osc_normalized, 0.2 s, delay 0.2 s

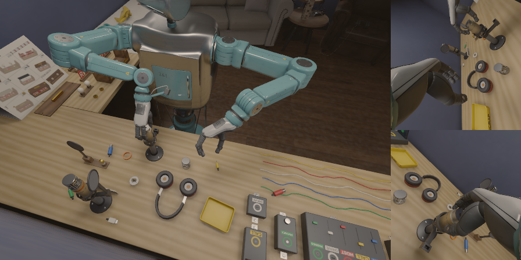R 441 -9 192, 0 0 -100, 100 2 0, 46, tips 15 16 125, 21 77 126, 4 77 125. L 487 268 231, 39 2 -92, -44 88 -17, 42, tips 15 -18 125, 21 -75 126, 4 -76 125. Base. Camera 834 302 823, -58 -15 -80, -26 97 0

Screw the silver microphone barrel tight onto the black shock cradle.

[-0.008, -0.003, -0.005, -0.001, -0.010, 0.545, 0.05, 0.000, 0.000, 0.000, 0.000, 0.000, 0.000, 0.000, 0.000, 0.000, 0.000, 0.000, 0.000, 0.000, 0.000, 0.000, 0.12, 0.000, 0.000, 0.000, 0.000, 0.000, 0.000, 0.000, 0.000, 0.000, 0.000, 0.000, 0.000]
